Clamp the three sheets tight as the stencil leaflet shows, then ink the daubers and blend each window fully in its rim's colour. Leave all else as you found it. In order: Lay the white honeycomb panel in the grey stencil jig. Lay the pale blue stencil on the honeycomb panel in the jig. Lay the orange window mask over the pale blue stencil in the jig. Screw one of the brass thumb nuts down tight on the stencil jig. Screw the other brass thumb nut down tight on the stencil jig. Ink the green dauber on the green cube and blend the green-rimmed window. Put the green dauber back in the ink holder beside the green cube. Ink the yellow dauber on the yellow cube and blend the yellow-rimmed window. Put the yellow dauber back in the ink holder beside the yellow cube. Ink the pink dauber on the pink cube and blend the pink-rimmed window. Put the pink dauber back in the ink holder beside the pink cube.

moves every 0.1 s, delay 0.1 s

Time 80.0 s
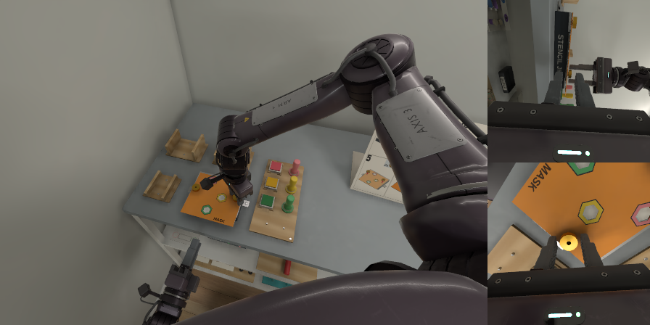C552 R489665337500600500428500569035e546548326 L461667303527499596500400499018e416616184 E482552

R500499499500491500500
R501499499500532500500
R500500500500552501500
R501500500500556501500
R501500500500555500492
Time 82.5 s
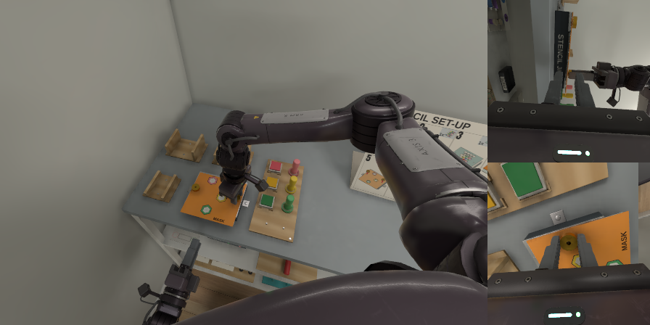C552 R489665337500600500435500424026e556570324 L461666303527499596500400499018e415616184 E482552

R500499500500555501510e500500500
R500499500500556500500
R500499500500548500500
R500499500501509501500
R500499500501467501500e498490503
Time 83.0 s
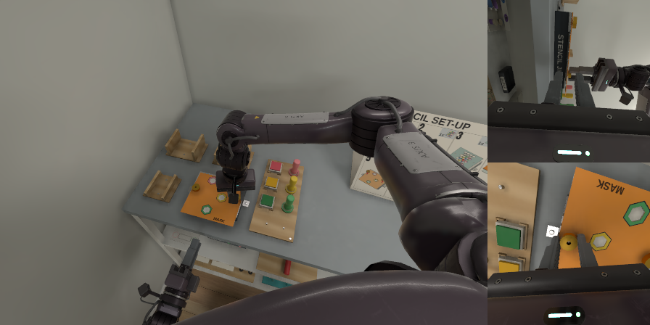C552 R489665338500600500401500489036e557572323 L461667303527499596500400499018e416616184 E482552

R501499498500448500500
R500499499500445500500
R500499499500445500500
R501499499500445500500
R501499499500445500500e494486503
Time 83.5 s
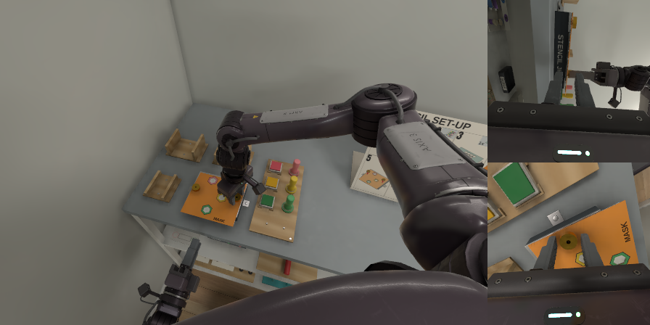C552 R489664337500600500457500410036e556565325 L461666303527499596500400499018e416616184 E482552

R501500499501444500500
R500499499501444500500
R500499499500445500500e492486502
R500499499500445500500
R501499499500445500500
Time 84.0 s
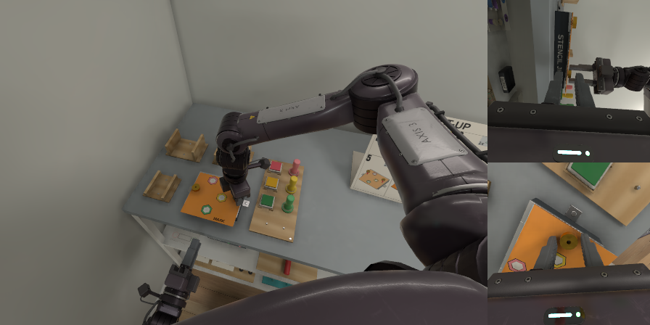C552 R489664338500600500557500418036e552558326 L461667303527499596500400499018e416616184 E482552

R501499499500445500500
R500499499501445500500e490484502
R500499499501445500500
R500499499500445500500
R501499499500444500500e494491500
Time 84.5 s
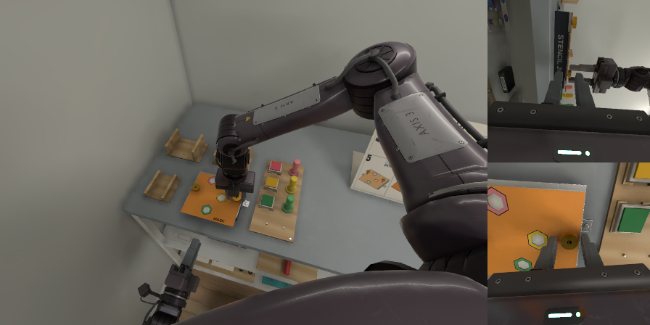C552 R489664337500600500600500508036e548550326 L461666303527499596500400499018e416616184 E482552

R501500499500444500500e496495500
R501500500500445500500e497499500
R501500500500445500484e500504500
R500499499501445500500e499500500
R501499499501449500500e500502500
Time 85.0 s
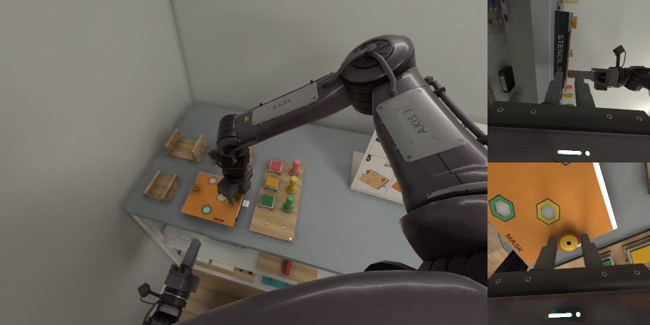C552 R489664337500600500543500590033e547548326 L461666303527499596500400499018e416616184 E482552

R501499499500468500500
R501499499500489500500
hold
R501499499500500500492
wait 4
R502499499
hold
hold
R502499499500523500500
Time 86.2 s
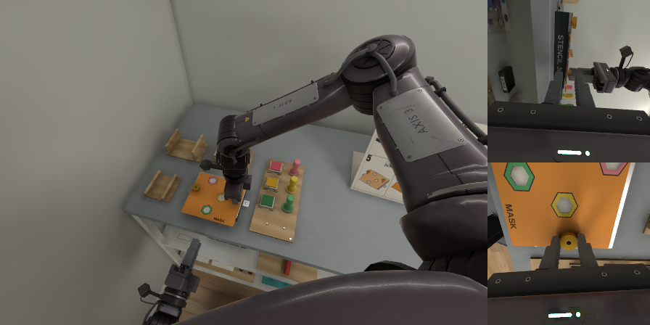C552 R490665337500600501516500599026e548549326 L462667303527499596500400499018e416616184 E482552

R502499499500547500500
R502499499500555500500
R502499499500556500500
R502499499500555500500e507514499
R502499499500555501500
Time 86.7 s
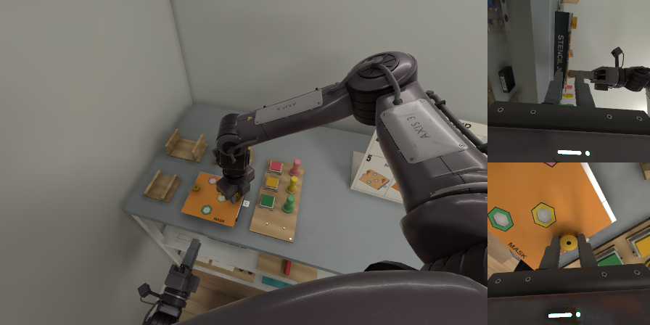C552 R490664337500600501585500552026e552557326 L462667303527499596500400499018e416616183 E482552

R501499499500556501500
R501499499500556500500
R501499499500555501500e505512498
R501499499500555501500
R501499499500555500500
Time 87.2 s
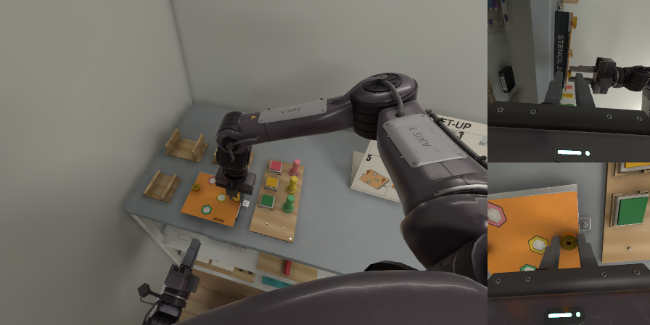C552 R490664337500600500588500453026e556564325 L462666303527499596500400499018e416616183 E482552

R501499499500556500500
R501499499500556501500e502510498
R501499499500555501500
R501499499500555500500e500505499
R501499499500556500500e498501500
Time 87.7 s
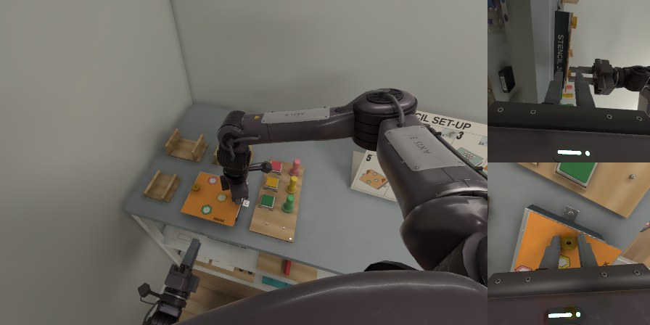C552 R490664337500600500503500400026e557569324 L462666303527499596500400499018e416616184 E482552

R501499499500556500500e498500500
R500499500500554500500e499500500
R500499500500541500500
R501499499500492500500
hold
